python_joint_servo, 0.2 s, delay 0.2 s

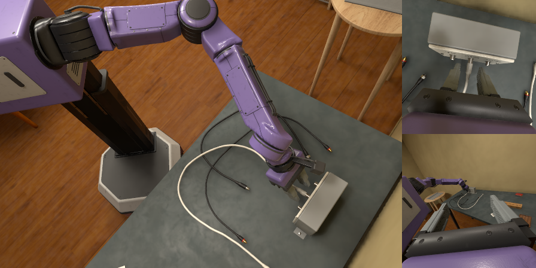R joints 146 78 30 126 23 -50 97, 415 -118 374, 8 99 -7, 99 -8 -6, 94. L joints 119 100 42 81 56 54 23, 413 724 59, 33 33 -89, 71 -71 0, 40. Torso joints 779. Camera 608 583 820, -47 -13 -88, 8 98 -18
right.servo_j([2.555, 1.353, 0.516, 2.205, 0.409, -0.875, 1.689])
right.gripper.move(0.094)
left.servo_j([2.085, 1.752, 0.727, 1.411, 0.978, 0.951, 0.400])
left.gripper.move(0.040)
torso.move(0.779)

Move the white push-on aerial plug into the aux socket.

right.servo_j([2.553, 1.351, 0.518, 2.203, 0.412, -0.875, 1.687])
left.servo_j([2.002, 2.011, 1.069, 1.747, 0.730, 1.298, 0.289])
left.gripper.move(0.080)
